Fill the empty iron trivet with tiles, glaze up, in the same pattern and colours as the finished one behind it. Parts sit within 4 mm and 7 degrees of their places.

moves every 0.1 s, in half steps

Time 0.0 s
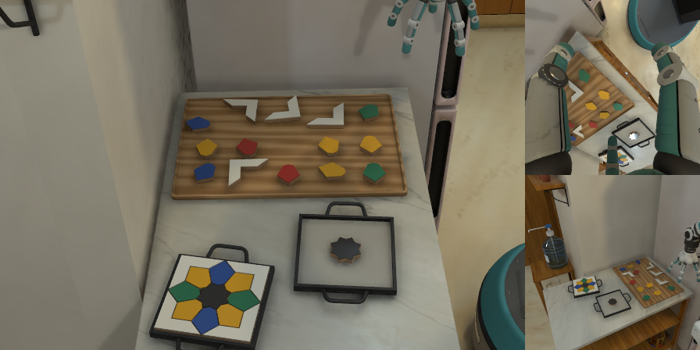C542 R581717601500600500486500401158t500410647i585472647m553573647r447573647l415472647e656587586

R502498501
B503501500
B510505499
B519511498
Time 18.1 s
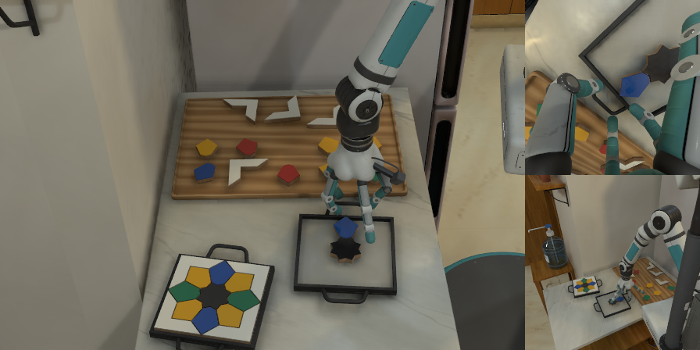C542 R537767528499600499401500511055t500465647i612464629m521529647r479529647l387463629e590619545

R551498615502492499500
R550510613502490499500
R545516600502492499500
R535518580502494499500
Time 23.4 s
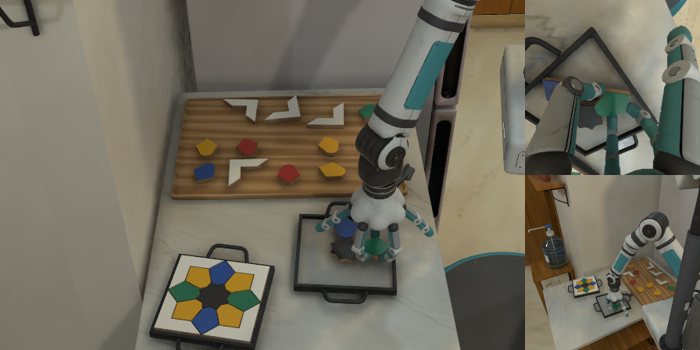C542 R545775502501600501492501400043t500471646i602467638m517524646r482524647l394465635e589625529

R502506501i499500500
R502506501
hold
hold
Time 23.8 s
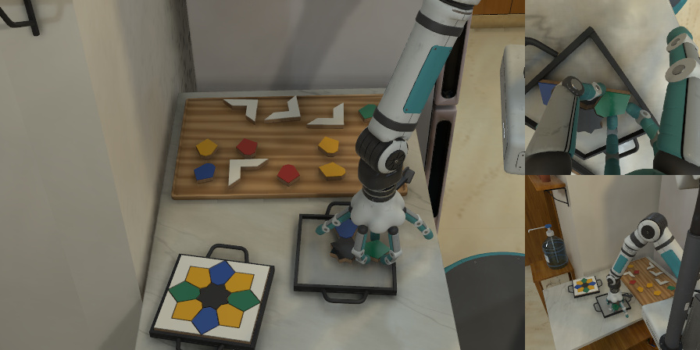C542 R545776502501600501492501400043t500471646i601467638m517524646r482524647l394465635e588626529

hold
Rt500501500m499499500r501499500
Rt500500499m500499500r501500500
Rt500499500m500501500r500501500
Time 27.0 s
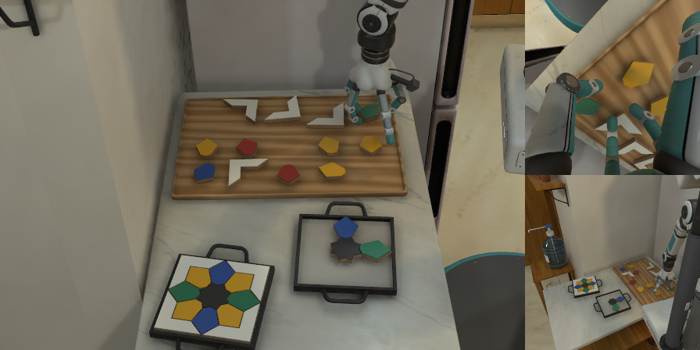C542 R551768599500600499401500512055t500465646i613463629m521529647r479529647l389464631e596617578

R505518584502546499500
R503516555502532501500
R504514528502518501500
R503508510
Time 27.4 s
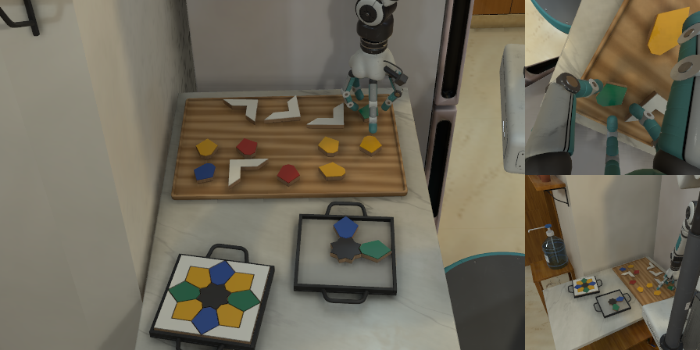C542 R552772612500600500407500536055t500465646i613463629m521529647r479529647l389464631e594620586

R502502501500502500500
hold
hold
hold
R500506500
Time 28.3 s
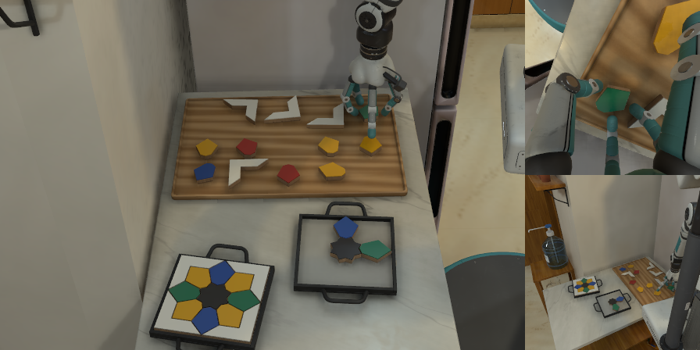C542 R552776612500600500407500537055t500465646i613463629m521529647r479529647l389464631e591623588

R502510499t500501501m499498500r502498500l499499498
Rt500504501m497495500r504495500
Rt500508500
Rt500506500m497496500r504495500
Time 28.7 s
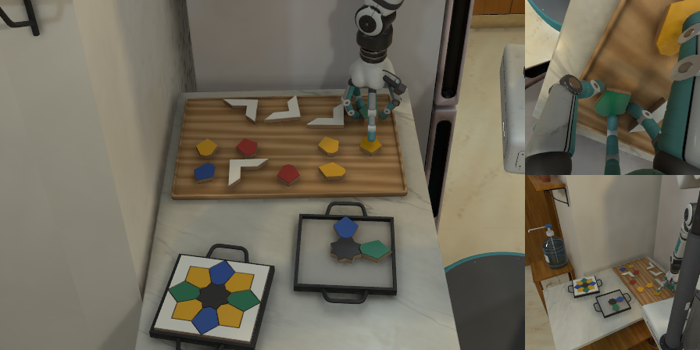C542 R552778612500600500407500537047t500468647i613463629m519525647r482525647l391464633e590624588

Rt500506500m496496500r504495500
Rt500502499m498498499r502498499
Rt500503498i496501503m498498498r502497498l498500498
R500490500t500503498i494502505l499500500
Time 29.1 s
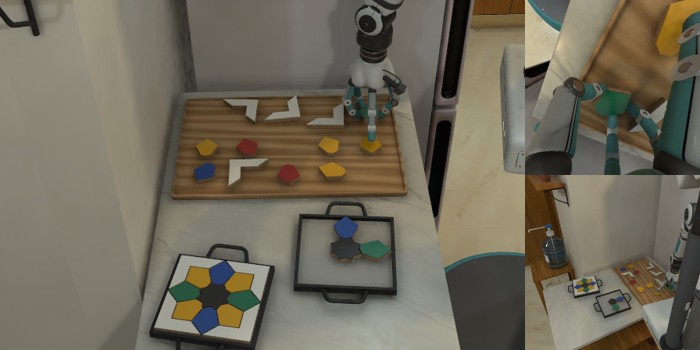C542 R552778612500600500407500537042t500472647i612464630m517523647r483523647l392465633e590624588

R500480500i494502505m499498499l500501500
R500468494500504500500i496502504r502498499
R497460482500508500500i496502503l502501501
R489458460500516500500i495502504l504501503
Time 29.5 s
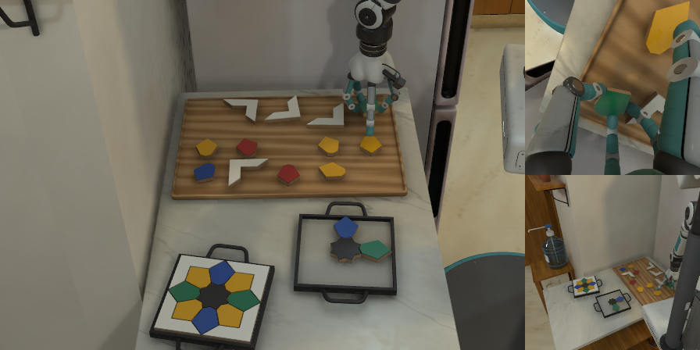C542 R551772610500600500408500539041t500472646i606466635m517523646r483523647l393466634e594620585

R481462433500526500500l506501504
R470472407500532500500
R464484387500536500500
R464494377500536500500
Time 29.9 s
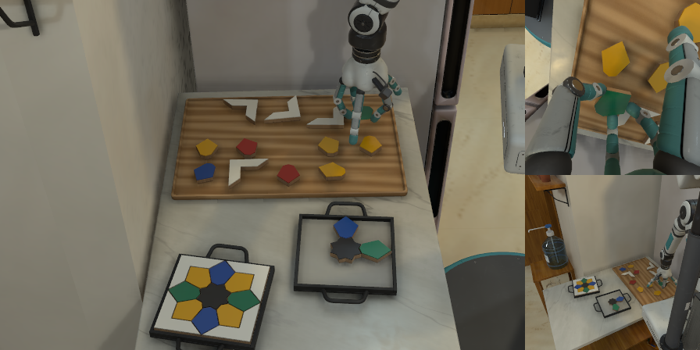C542 R545766592500600501419500559041t500472646i602467638m518523646r483523647l398467638e595616574

R463498375498536501500
R462498378498538501500
R462500378498538501500
R461500376498536501500
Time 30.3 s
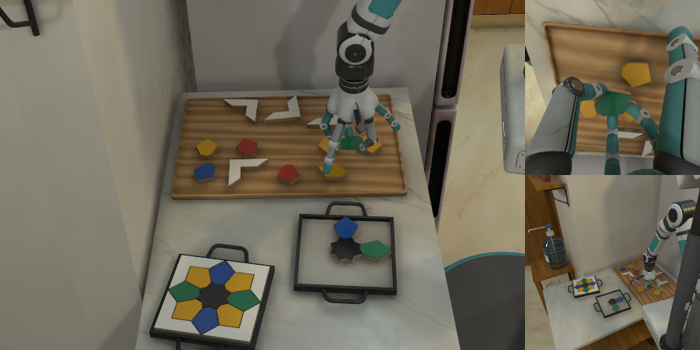C542 R537766566500600501438499578041t500472646i602467638m518523646r483523647l398467638e591617562

R461498376498536501500
R459498376498538501500
R462500378496538501500
R462500378497538503500
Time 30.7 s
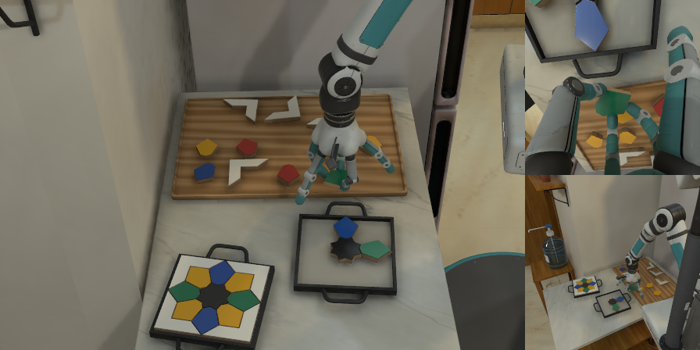C542 R528766539501600501462500592041t500472646i602467638m518523646r483523647l398467638e587621550

R462502378499536502500
R460508380498536501500
R464514387498536501500
R473518410498532501500
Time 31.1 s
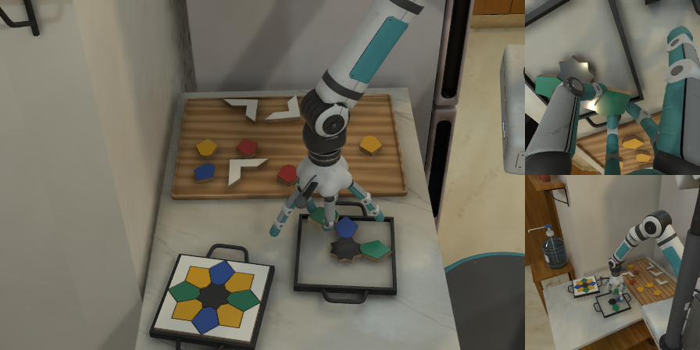C542 R520768514500600501488499599041t500472646i602467638m518523646r483523647l398467638e581628537

R480518435498526501500
R488512464498516501500
R496508485498508501500
R499502496
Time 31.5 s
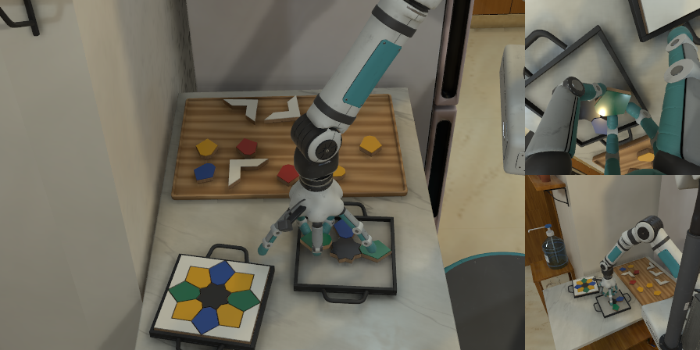C542 R516771504500600500501500600041t500472646i602467638m518523646r483523647l398467638e578632532

hold
R502498501
hold
hold
R501500502501498502500
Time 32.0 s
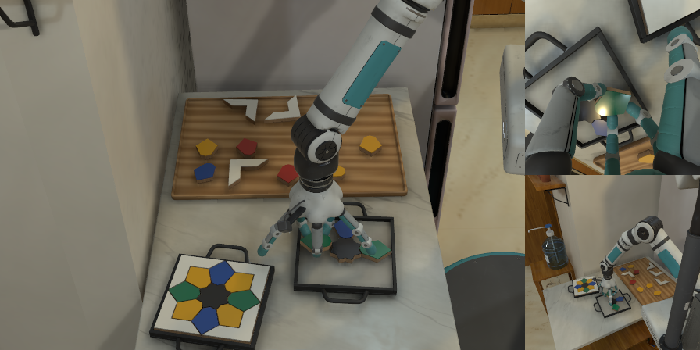C542 R516771504500600500501500600041t500472646i602467638m518523646r483523647l398467638e578633532

R501504502501498504500
R502506501
R504506501
R504508501
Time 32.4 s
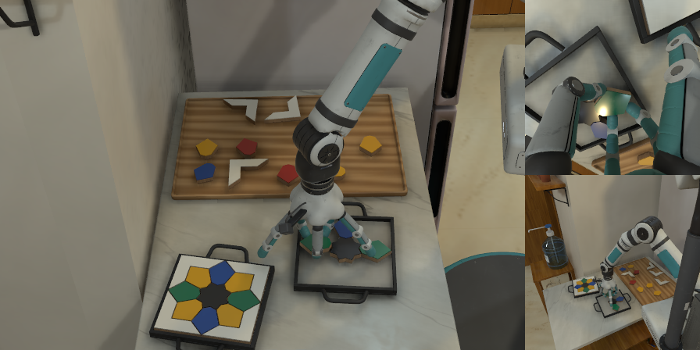C542 R516773504499600501500499600041t500472646i602467638m518523646r483523647l398467638e578633532

R504508501
R502508501
R502506501
R502506501
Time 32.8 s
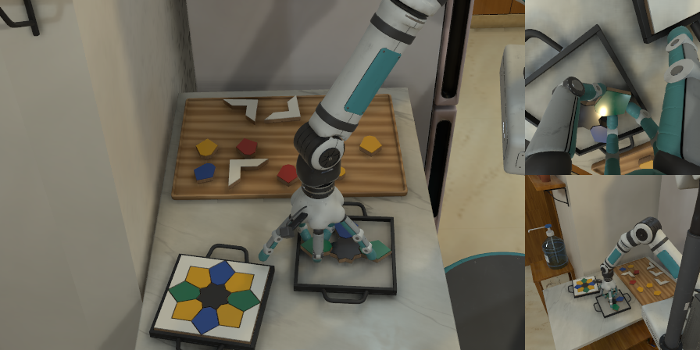C542 R517775504499600501500499600041t500472646i602467638m518523646r483523647l398467638e577634531

R502504501
R502502501
hold
hold
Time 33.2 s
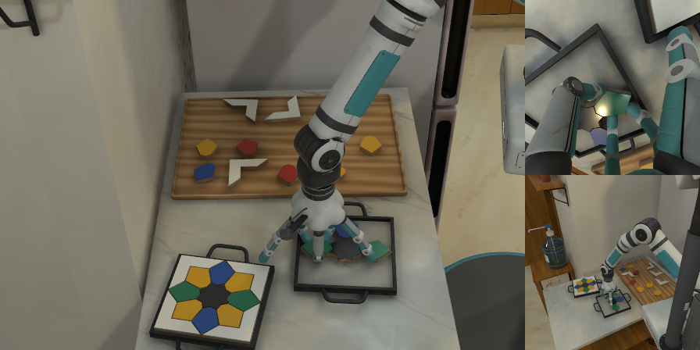C542 R517776504499600501500499600041t500472646i602467638m518523646r483523647l398467638e577635531

R501498502
Rt500502499r501498499
Rt500501500m500499500r500499500
Rt500499500m500501500r500501500
Rm501501500r500501500
Rt500499500r499501500
Rt500499500m501501500r499501500
Rt500497500m502503500r498503500
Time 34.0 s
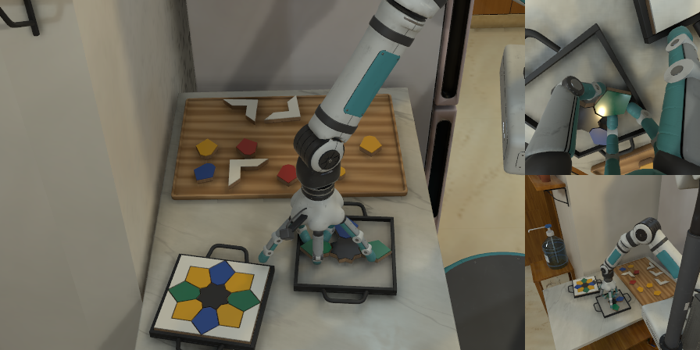C542 R517776504499600501500499600045t500470647i602467638m519525647r482524647l398467638e576635531

Rt500495500i504499497r497504500l496499498
Ri507498495l493498495
Ri508497493m501502500l492498494
Ri507497494l495499495
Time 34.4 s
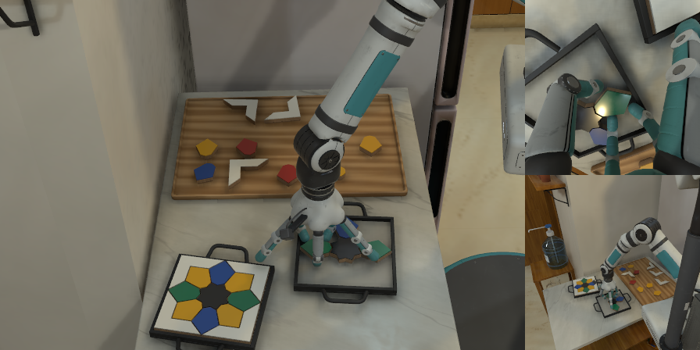C542 R517776504499600501500499600053t500466647i608465633m520527647r480528647l393465634e576635531

R502490499m500501500
R501482502500498500500i503499497
R496472507500494500500l498499498
R488468516500490500500i501500499
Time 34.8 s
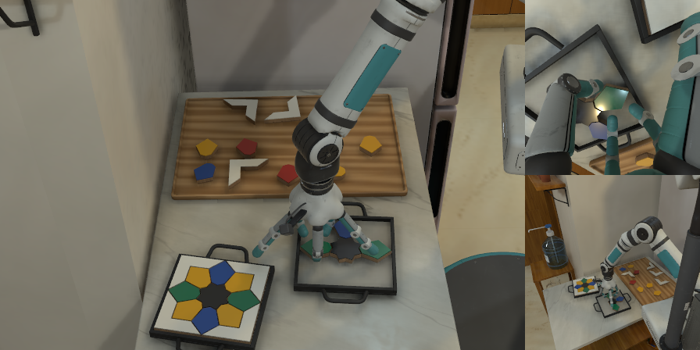C542 R516772504499600501497499600054t500465647i612464630m520528647r480528647l393465635e578633532

R468464534500480500500
R451468553500468500500
R433478571500460500500
R421488582500458500500
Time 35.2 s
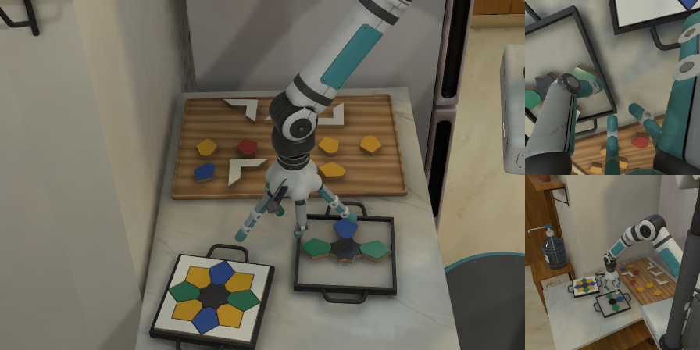C542 R504767516499600500473500596054t500465647i613464629m520528647r480528647l393465635e575633538

R417494588500456500500
R415496588500456500500
R415498588502456499500
R417498588502456499500
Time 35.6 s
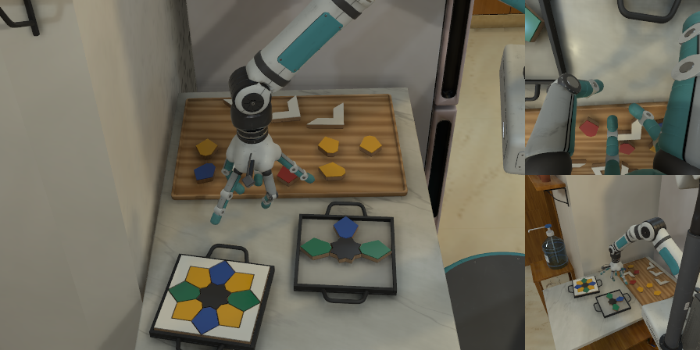C542 R485767535500600500444500583054t500465647i613464629m520528647r480528647l393465635e567641547

R416498586500456500500
R416502586501456502500
R418508585501456502500
R423514580500458500500
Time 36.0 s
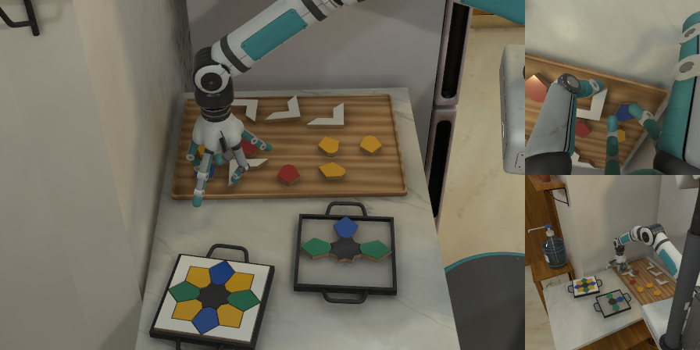C542 R467768553500600500420500561054t500465647i613464629m520528647r480528647l393465635e558654555

R437516565500464500500
R455516548501470502500
R475512528501480502500
R489508513501490502500
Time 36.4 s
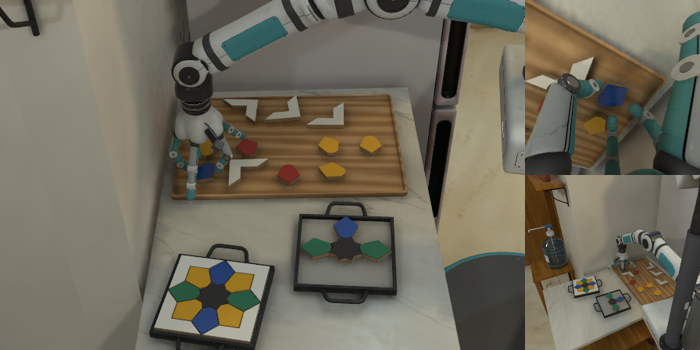C542 R458772562501600500410501544054t500465647i613464629m520528647r479528647l393465635e552668560

R499504504
hold
R502498501
hold
R502498501
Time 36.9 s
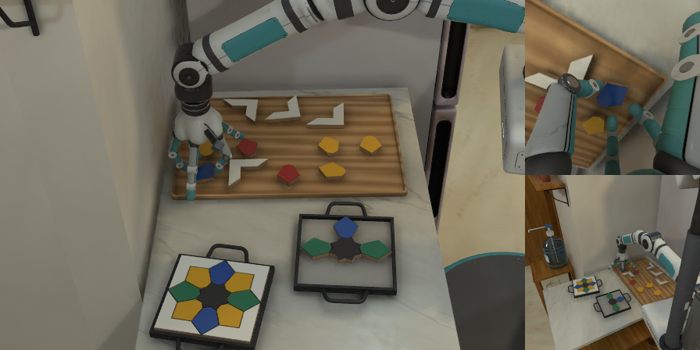C542 R458772562500600500410500544054t500465647i613464629m520528647r479528647l393465635e552669561

R502504501
R502512501
R502518501
R502520501
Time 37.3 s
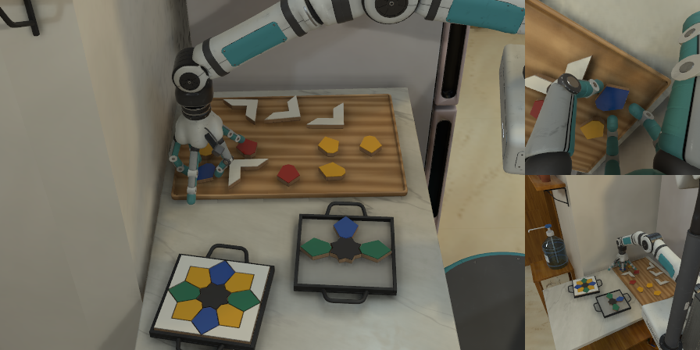C542 R458775562500600500410500544054t500465647i613464629m520528647r479528647l393465635e551670561

R502516501
R502510501t500502500m499499500r502498500l494498494
Rt500505500m497496500r504495500
hold
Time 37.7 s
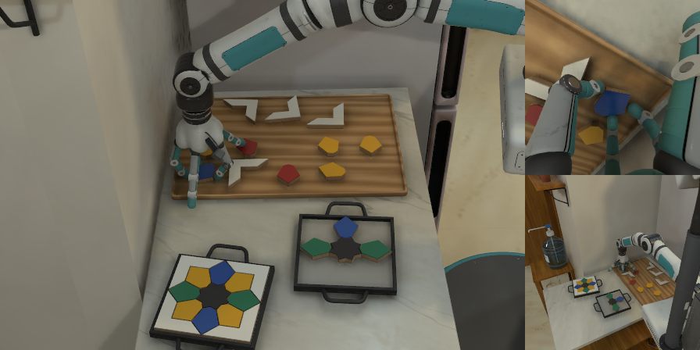C542 R458778562500600500410500544048t500468647i613464629m519526647r482526647l392465634e551672561

Rt500505500m497496500r503495500
R502498501t500505500m497496500r503496500
Rt500503500m499498500r501499500
Rt500503499i498501502m499498499r502497498l497499497
Ri495501504l499500499
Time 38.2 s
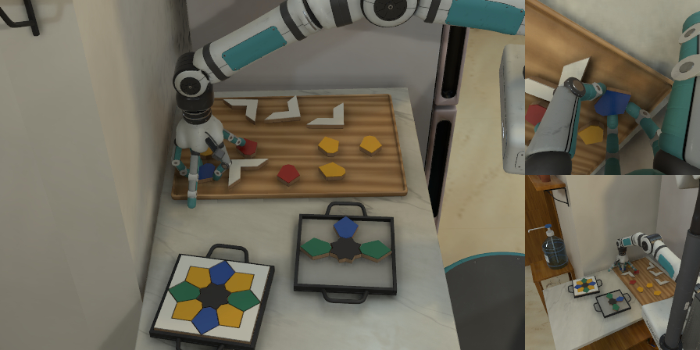C542 R458778562500600500410500544042t500471647i612464629m517523647r483523647l392465633e551672561

R502496501t500505498i494502505m497496498r504495498l500500499
R502490501i494502505l501500500
R504480499
R507466496i496501503r503496498
